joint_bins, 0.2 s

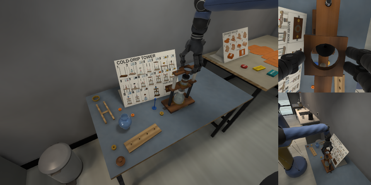R joints 127 49 -131 99 -77 21 -64, 766 -447 333, -1 -1 -100, -95 -30 1, 71, tips 0 -47 176, 15 46 178, -15 46 178. Torso joints 673. Base. Head -10 43. Camera 138 -22 773, 72 -13 -69, -18 -98 0

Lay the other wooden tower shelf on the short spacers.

126 128 128 129 129 126 129 94 128 128 128 128 128 128 128 128 128 128 128 128 128 128 128
